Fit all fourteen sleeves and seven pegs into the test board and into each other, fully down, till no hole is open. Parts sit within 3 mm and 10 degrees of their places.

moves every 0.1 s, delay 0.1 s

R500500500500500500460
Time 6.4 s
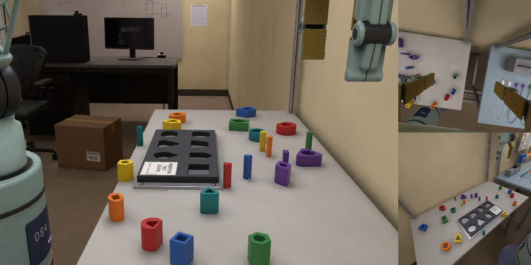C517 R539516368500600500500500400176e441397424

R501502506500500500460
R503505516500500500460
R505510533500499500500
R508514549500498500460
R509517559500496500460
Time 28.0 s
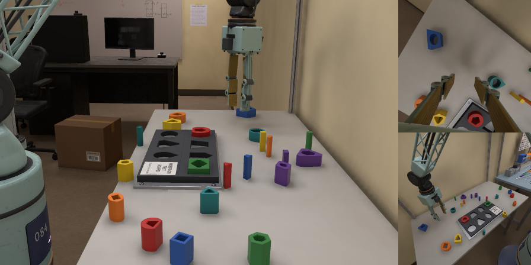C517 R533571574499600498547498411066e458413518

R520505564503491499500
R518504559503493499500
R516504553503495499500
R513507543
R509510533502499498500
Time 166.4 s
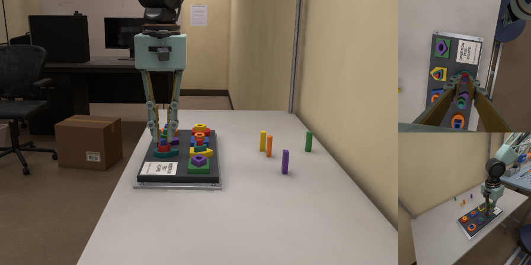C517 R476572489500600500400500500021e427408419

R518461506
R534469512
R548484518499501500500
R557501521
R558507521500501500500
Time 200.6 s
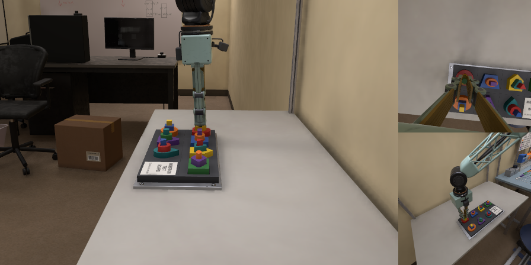C517 R500575535505600501495501400015e440434446

hold
R500501500500500500515
R500499500500500500509
hold
hold
R500499500
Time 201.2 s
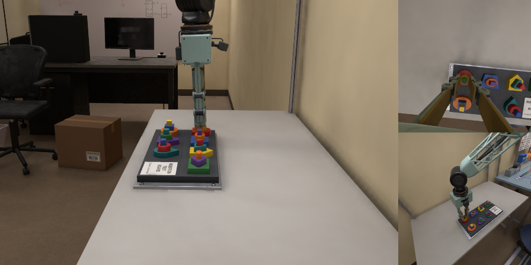C517 R500575535505600501495501400024e440434446

R500497499
R500490500
R500482500
R499468499499500503500
R497457496499500505540
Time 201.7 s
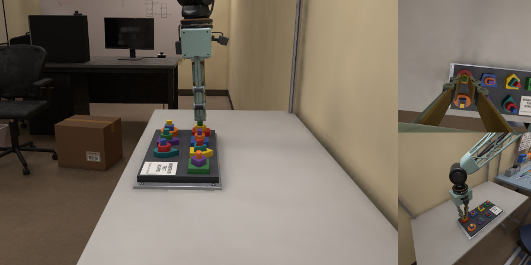C517 R500569534504600501495501400024e439432445

R495455492499500504540
R491460487500500502540
R489468485500500501540
R489473484499500501540
R491480487499500501540
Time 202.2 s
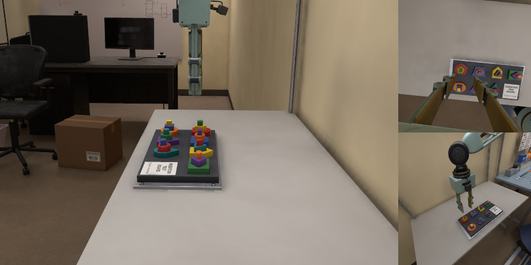C517 R496548528501600501495501400066e436423436

R493485490499500501540
R494489492499500501536
R497494496
R499496498
hold
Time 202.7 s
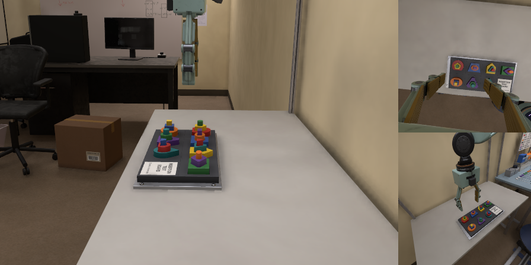C517 R493542524500600501495501400123e432417431

hold
hold
hold
hold
hold
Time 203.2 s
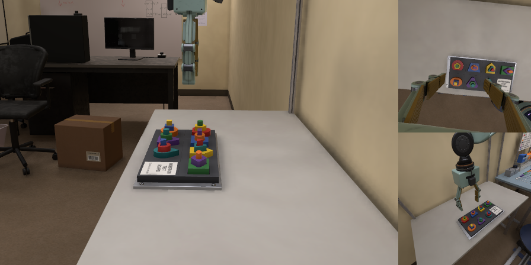C517 R493542524500600500495500400123e432417431

hold
hold
hold
hold
hold
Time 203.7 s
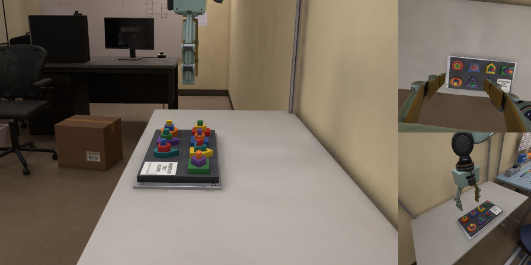C517 R493542524500600500495500400123e432417431

done
